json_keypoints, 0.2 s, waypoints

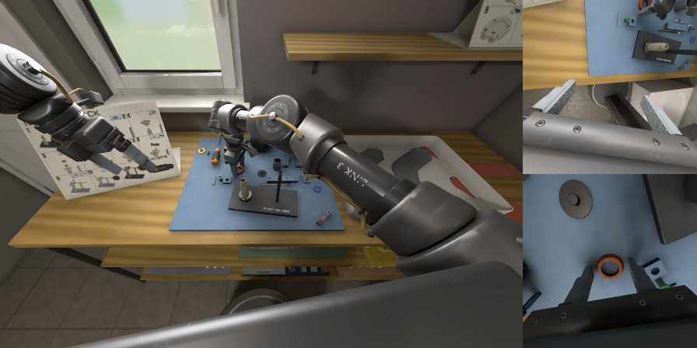R 638 2 847, 0 0 -100, -87 50 0, 57. L 450 245 1097, 0 -31 -95, -34 -89 29, 110. Base. Head -9 50. Camera 127 -12 1400, 64 -11 -76, -16 -99 0
{"right": {"points": [638.1, 2.5, 966.6, 671.7, -17.2, 846.7, 604.6, 21.5, 846.5]}, "left": {"points": [449.9, 282.3, 1210.9, 427.9, 187.2, 1115.5, 472.3, 303.5, 1078.0]}, "base": [0.0, 0.0, 0.000], "head": [-0.163, 0.865]}

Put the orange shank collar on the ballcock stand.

{"right": {"points": [638.2, 2.4, 966.3, 670.1, -16.3, 846.4, 606.5, 20.4, 846.2]}, "base": [0.2, 0.0, 0.000]}
